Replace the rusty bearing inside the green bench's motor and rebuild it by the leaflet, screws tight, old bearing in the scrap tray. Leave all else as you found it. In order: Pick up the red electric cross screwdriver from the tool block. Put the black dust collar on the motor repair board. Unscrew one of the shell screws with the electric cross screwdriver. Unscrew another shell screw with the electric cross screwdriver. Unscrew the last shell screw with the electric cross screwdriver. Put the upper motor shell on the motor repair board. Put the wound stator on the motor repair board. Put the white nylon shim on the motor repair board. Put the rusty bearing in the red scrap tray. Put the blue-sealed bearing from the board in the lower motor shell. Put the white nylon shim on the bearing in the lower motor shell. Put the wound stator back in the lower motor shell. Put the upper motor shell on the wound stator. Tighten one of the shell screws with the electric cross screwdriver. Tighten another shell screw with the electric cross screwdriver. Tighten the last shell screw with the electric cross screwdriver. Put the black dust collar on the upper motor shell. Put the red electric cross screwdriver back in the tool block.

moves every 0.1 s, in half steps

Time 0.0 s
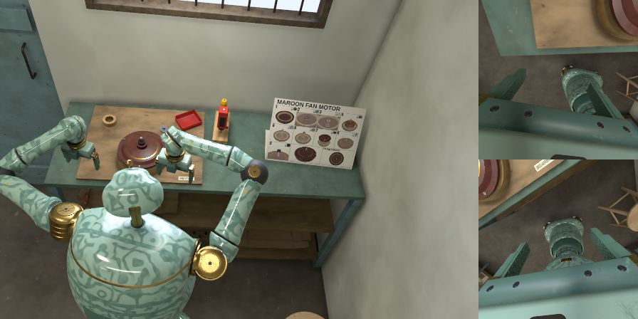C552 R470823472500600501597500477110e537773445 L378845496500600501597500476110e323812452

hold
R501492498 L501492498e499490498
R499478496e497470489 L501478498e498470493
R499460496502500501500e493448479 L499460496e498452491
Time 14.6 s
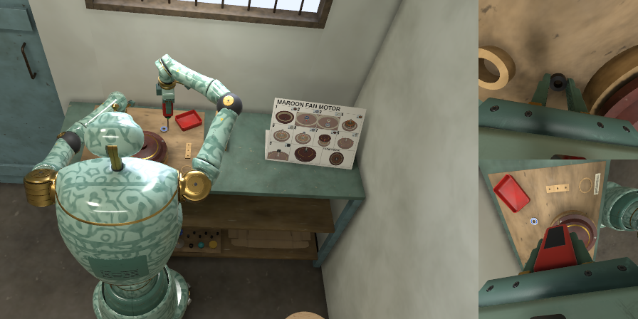C552 R454813551500600501522501402042e515763510 L400880568499600501571501430029e365824504

R451498483500458500500
R471502489500474500500
R490500495
hold
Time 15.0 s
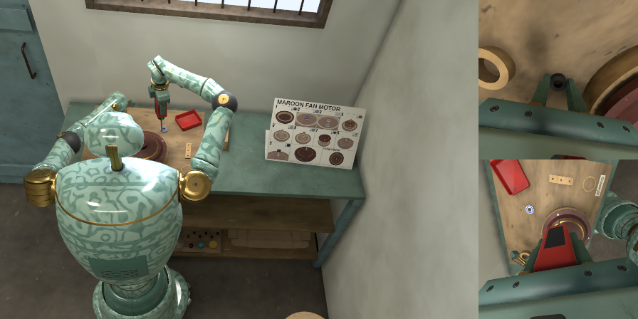C552 R449814550500600501537501407042e510762511 L400880568499600501571501430029e365824504

hold
L500500500
hold
hold
hold
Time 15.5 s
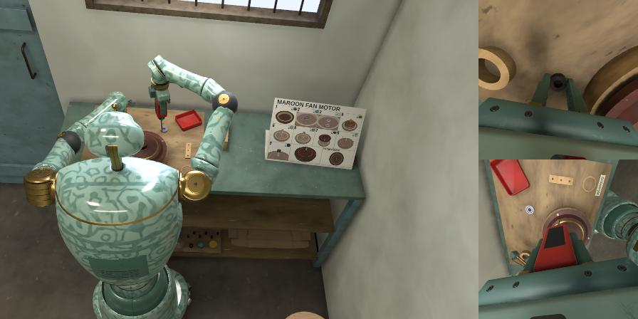C552 R449814550500600501537501407042e511762511 L400880568499600501571501430029e365824504

L500500498500500500513
hold
hold
hold
L500496498
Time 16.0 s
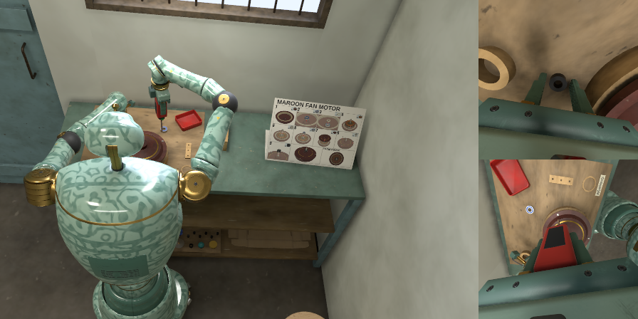C552 R449814550500600501537501407042e511762511 L400881568499600501571501430042e365824504

L500484498
L502466498502502498500
L508438497509506487500
L515414495517510474500
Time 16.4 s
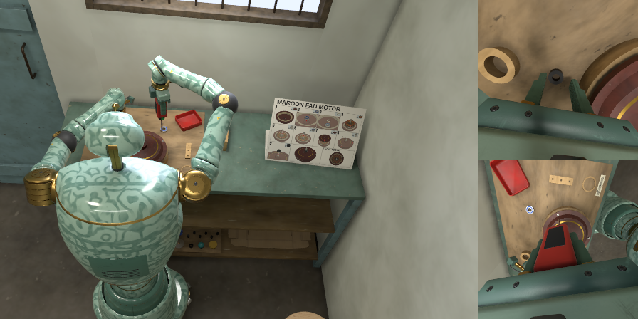C552 R449814550500600501537501407042e511762511 L402871567506600505569500428042e361823504

L525402488521514466500
L538404482524516464540
L549408475524516464540
L555410469524516464538
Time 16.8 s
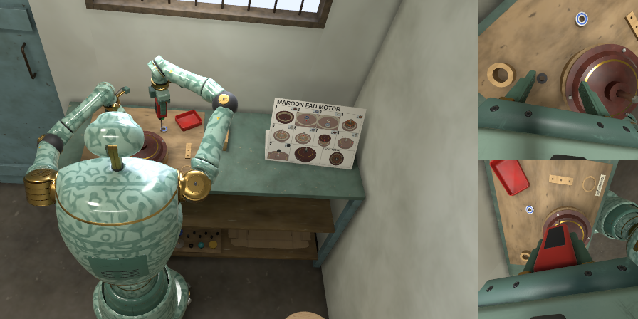C552 R449814550500600501537501407042e511762511 L410851563532593520560496420085e348825500

L560414464524516464500
L562416462524516462500
L562416460524518462500
L562414460524518462500
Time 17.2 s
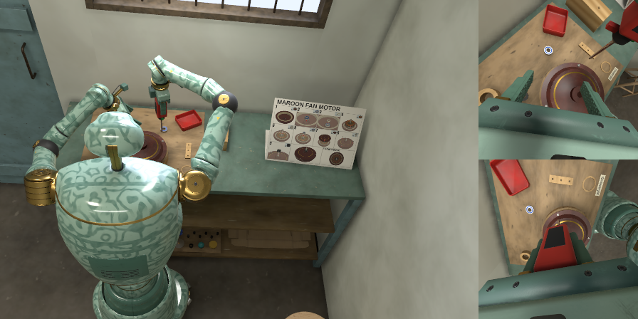C552 R449814550500600501537501407042e511762511 L422834555558576529548496412085e344829497

L562414460526516464500e515532487
L562416458526516464500
L556430463521514468500
L545450470517512474500
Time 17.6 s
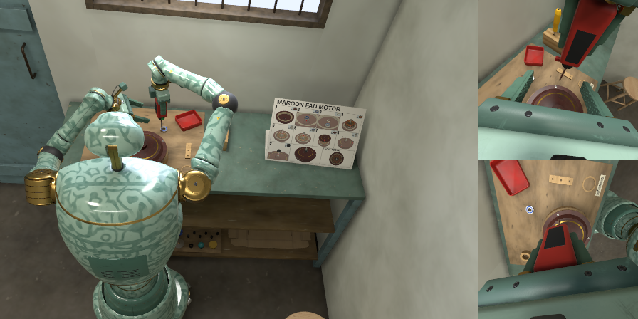C552 R449814550500600501537501407042e511762511 L434818547577555532538500408085e348835495

L526472480510508483500
L511488491
hold
hold
hold
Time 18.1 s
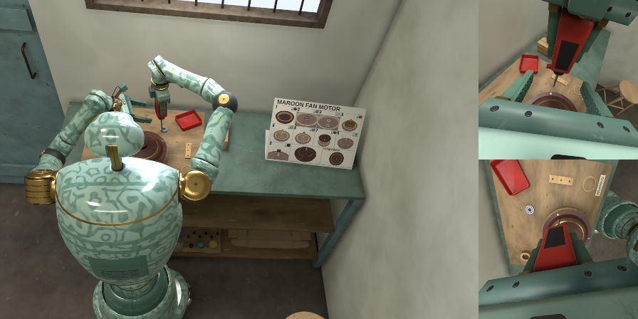C552 R449814550500600501537501407042e511762511 L436816545581550532536501407085e350837494

hold
L500498498
L500498496
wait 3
L524516504
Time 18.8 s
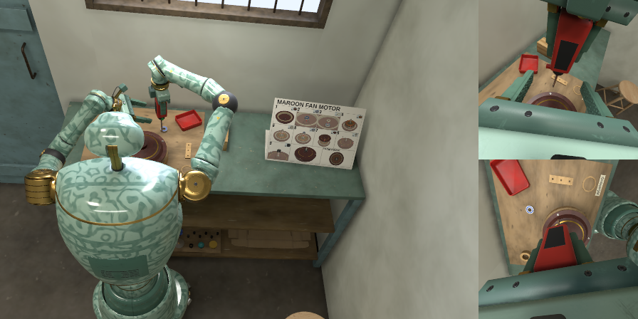C552 R449814550500600501537501407042e511762511 L437816545581550532536501407085e350837494

L549532509
L561538514
L559534514e555520495
L546524507
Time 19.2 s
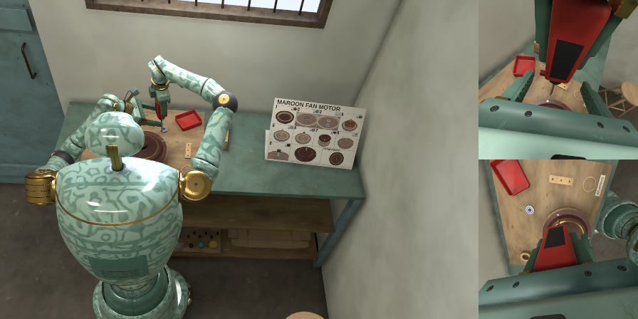C552 R449814550500600501537501407042e511762511 L448823547581550531536501407085e359841493

L533514495
L520506482
L513502475
L508498481
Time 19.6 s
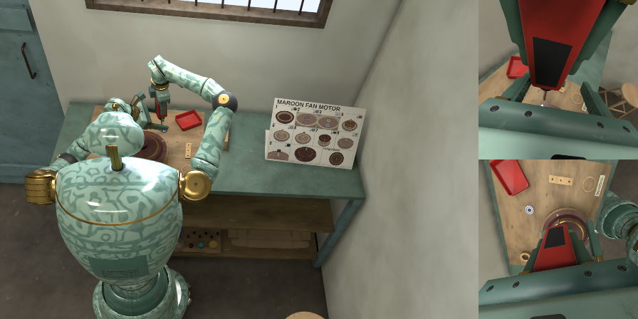C552 R449814550500600501537501407042e511762511 L453825545581550532536501407085e363842492

hold
hold
hold
L486490503
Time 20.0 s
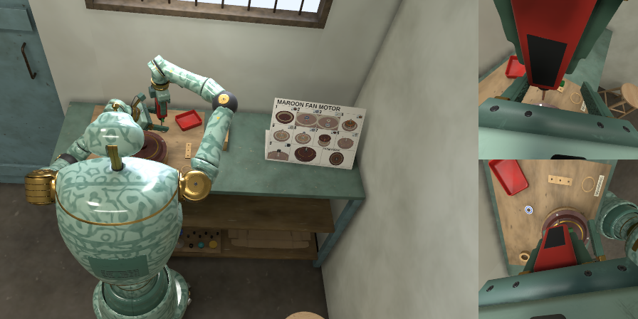C552 R449814549500600500537500407042e511762511 L453825544581550532536501407085e363843492

L467482509
L440466502
R498502498 L421460488500498502477
R498528498500506500500 L407478485493494511500e428472501
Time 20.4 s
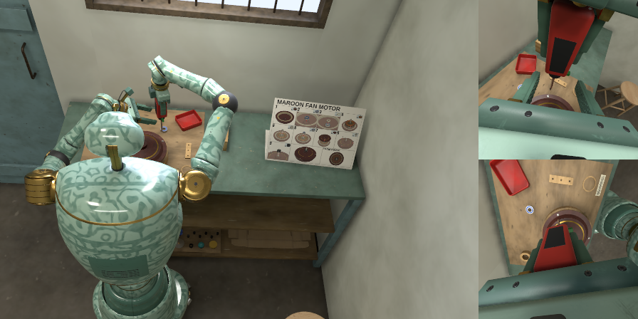C552 R449815550500600501536501407042e511762511 L439819544579551533537501407062e354839493

R498554498500512500500 L398506492484490522500e423460502
R500558500500512500500 L396522498479488530500e421452502
R502546500500510500500 L394524497477488532500e426446499
R500524498 L392524495477486532500
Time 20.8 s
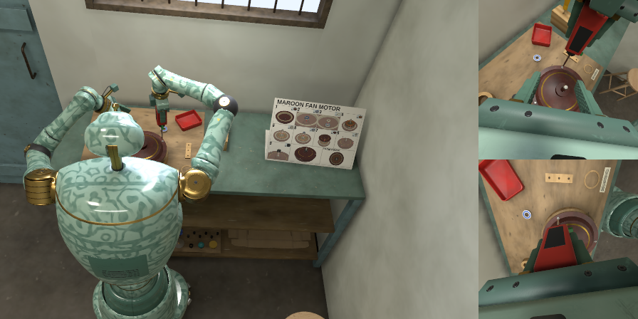C552 R449827550500600501529501404042e512769514 L417823544564571530546497411062e337830493

L390522495479486532500
L390522495479486532500
L390522497477486532500
R502496498 L390522495477486532500e455450486
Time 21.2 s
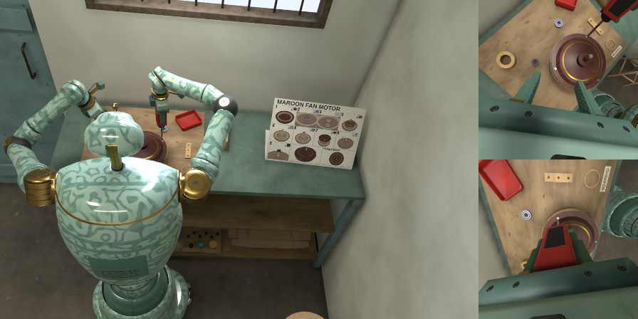C552 R449827550500600501529501404042e512770514 L394828544542587524556495417062e324818490

L390520493477486532500e461454486
L390520493477486532500e465454486
L388520495479486532500e467454485
L388518495479486532500e473458485
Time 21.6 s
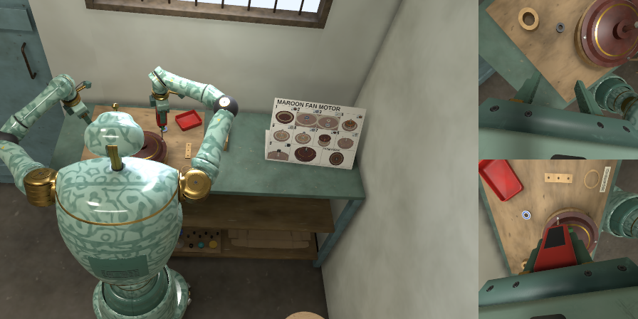C552 R449827550500600501529501404042e512769514 L370833544519597513565497424062e316809487

L394518491479486532500e481462490
L412522493481488528500
L436524496486492521500
L464516496491496511500
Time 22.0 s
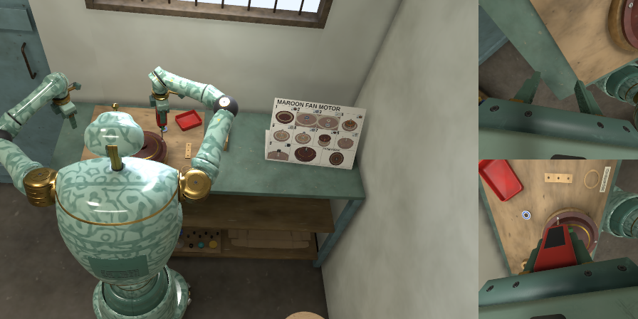C552 R449827550500600501529501404042e512769514 L354838543501600502571500429062e312804485

L488504497497498506500
hold
hold
R500502502
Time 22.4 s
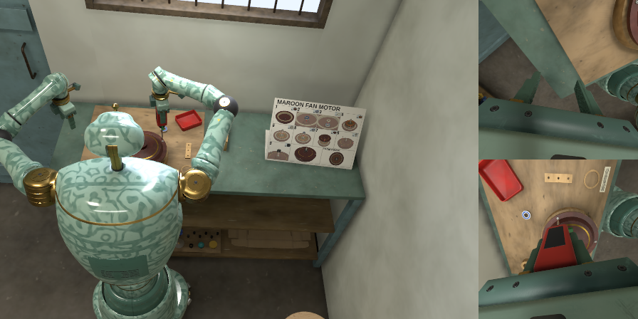C552 R449827550500600501529501404042e512769514 L353838543500600501571501430062e312803485

R500506504
R500506502
R500504500
R500506498
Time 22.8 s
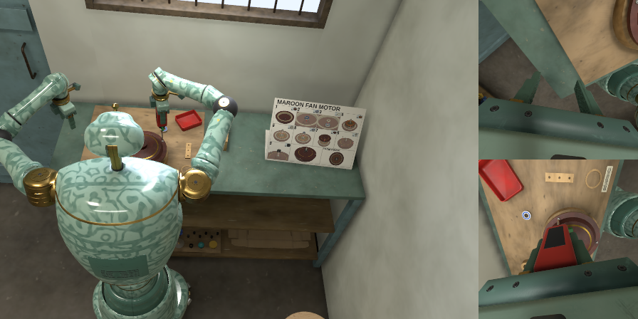C552 R449829551500600501529501404042e512770514 L353838543500600501571501430062e312803485

R500508498
R500508498
R500508500
R500512500
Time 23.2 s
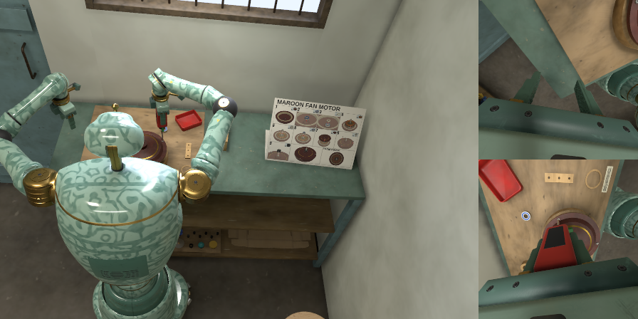C552 R449830550500600501528501404042e511771514 L353838543500600502571501430062e312803485

R500514500
hold
hold
hold
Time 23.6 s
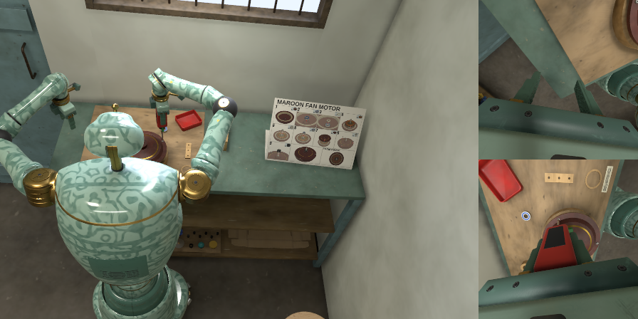C552 R449830550500600501528501404042e511771514 L353838543500600501571501430062e312803485

hold
hold
hold
R500514500
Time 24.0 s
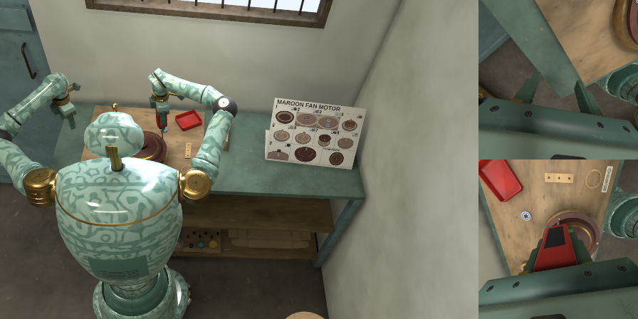C552 R449830550500600501528501404042e511771514 L353838543500600502571501430062e312803485

hold
R500514500
hold
R500514500
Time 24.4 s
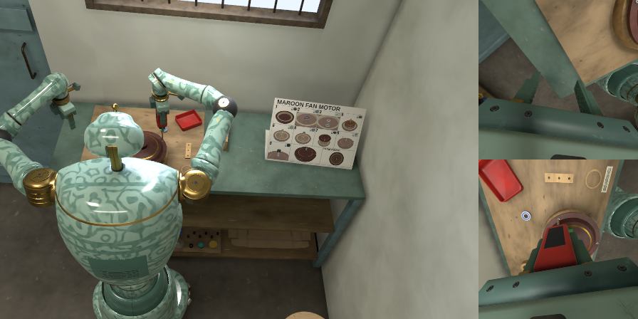C552 R449829550500600501528501404042e511771514 L353838543500600502571501430062e312803485

hold
R500514500
hold
R500514500
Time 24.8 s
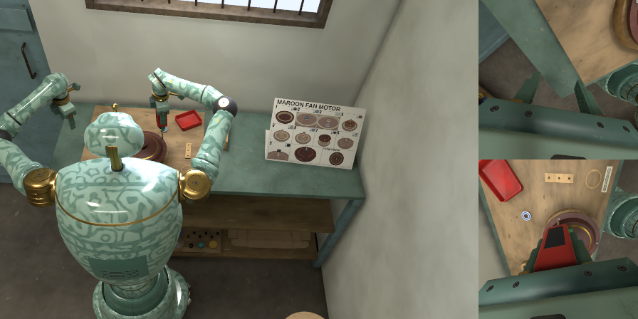C552 R449829550500600501528501404042e511771514 L353838543500600502571501430062e312803485

hold
R500514500
hold
hold
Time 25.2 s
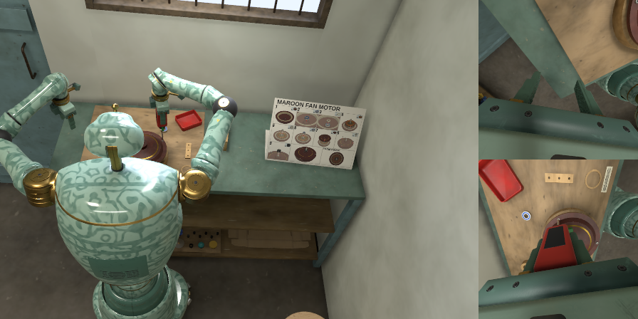C552 R449829550500600501528501404042e511771514 L353838543500600502571501430062e312803485

hold
hold
hold
R500488500
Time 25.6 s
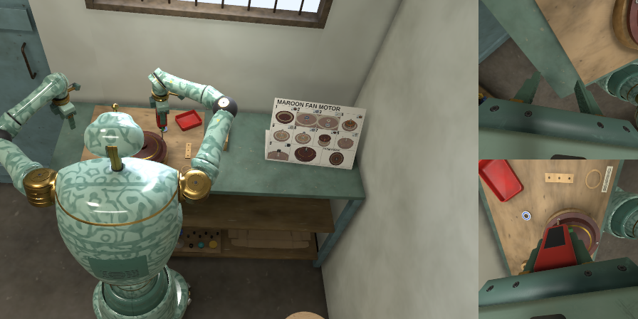C552 R449829550500600501528501404042e511771514 L353838543500600502571501430062e312803485

R496462500
R478450498500502502500
R452456493
R424476492502504500500
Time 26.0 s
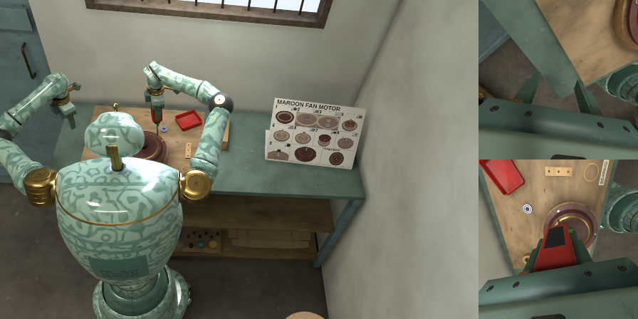C552 R442821550499600501527501404042e507767514 L353838543500600502571501430062e312803485

R406490495502506500500
R398500494500506500500
R396500494500506500500
R398504492
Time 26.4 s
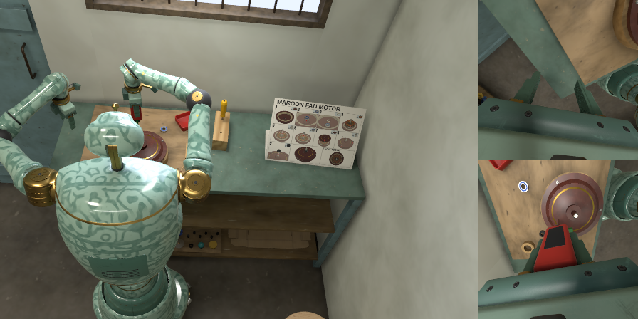C552 R421821550500600501523501403042e487767516 L353838543500600501571501430062e312803485

R404510492502504500500
R428524495502506502500
R456532496
R482522498
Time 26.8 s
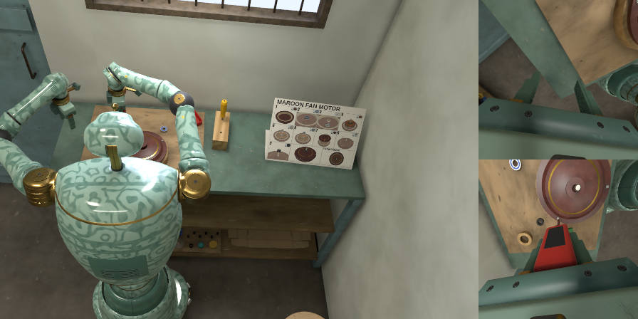C552 R407826549500600501520501402042e472771515 L353838543500600501571501430062e312803485

R498506500500500500500
hold
hold
R500506500
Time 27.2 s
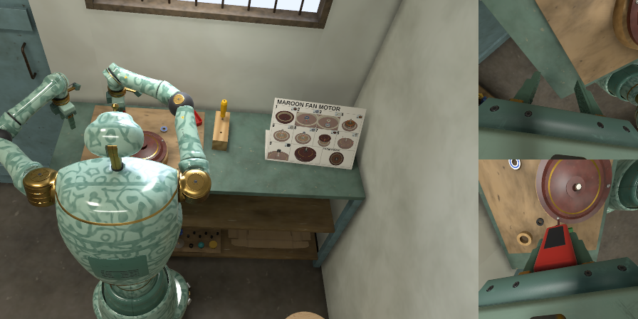C552 R407827549500600501520501402042e472771515 L353838543500600501571501430062e312803485

R502512500
R502514500
R502510498
R500508498
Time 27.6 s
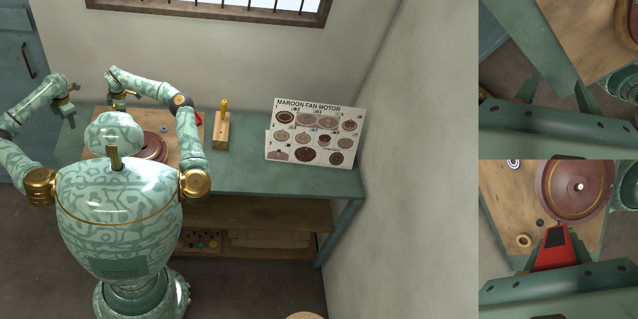C552 R407830550500600502520502402042e472773516 L353838543500600501571501430062e312803485

R500508498
R500510498
R500514498
hold
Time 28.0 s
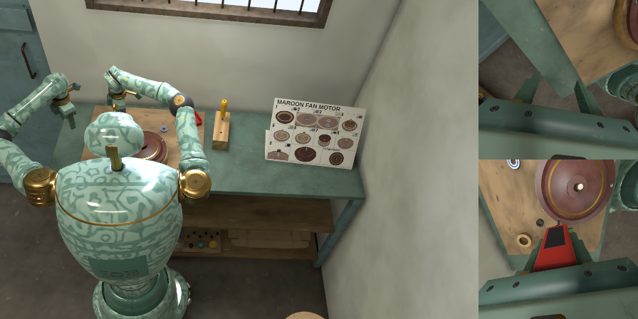C552 R407830549500600502520502402042e472773516 L353838543500600502571501430062e312803485

hold
hold
hold
hold
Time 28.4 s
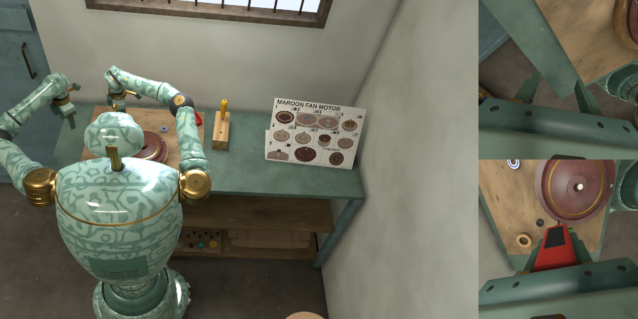C552 R408830549500600502520502402042e472773516 L353838543500600502571501430062e312803485

R500514500
hold
R500514498
R500514498
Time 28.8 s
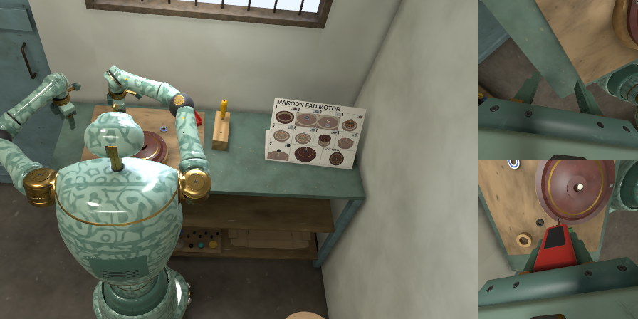C552 R407829549500600502520502402042e472773516 L353838543500600502571501430062e312803485

hold
R500514500
hold
R500514500
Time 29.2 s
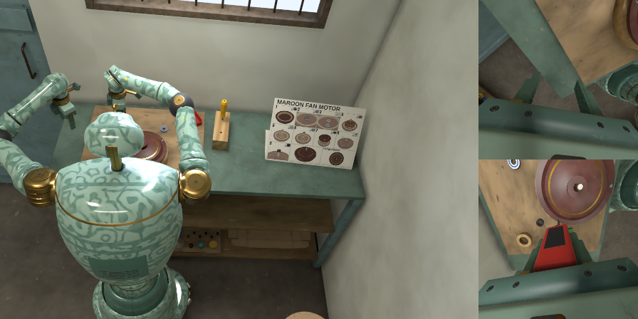C552 R407829549500600502520502402042e472773516 L353838543500600502571501430062e312803485

hold
R500512498
hold
hold
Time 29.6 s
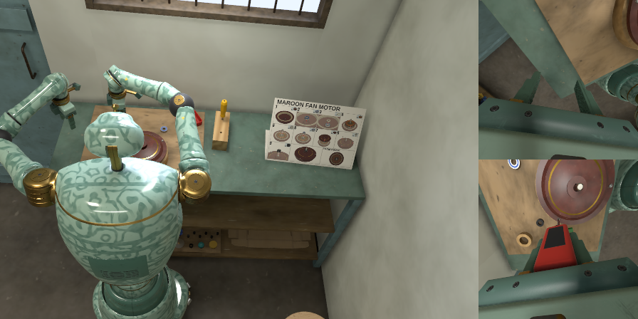C552 R407829549500600502520502402042e472773516 L353838543500600502571501430062e312803485

hold
hold
hold
R500510500
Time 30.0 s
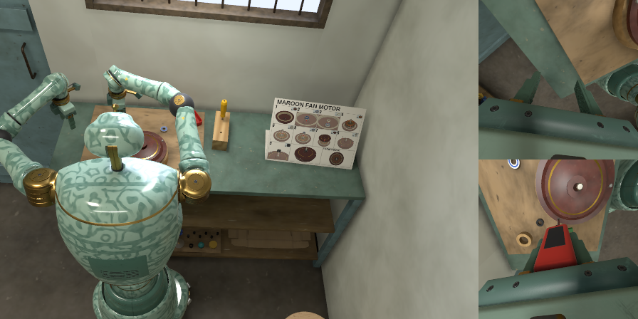C552 R407829549500600502520502402042e472773516 L353838543500600502571501430062e312803485

R500488500
R502464496
R512450479500502500500
R526456456500504500500
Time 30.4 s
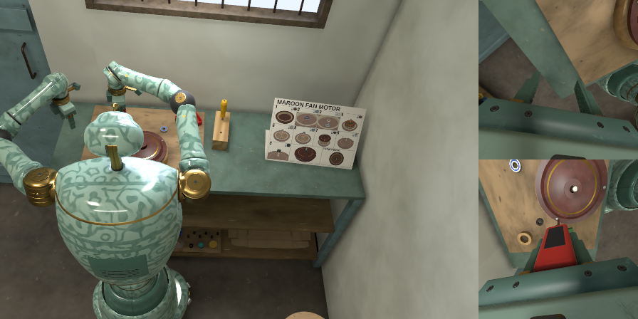C552 R409822547500600502519502402042e473769515 L353838543500600501571501430062e312803485

R541474434500506500500
R550488421
R557496413498504500500
R557498409498506500500e572502503
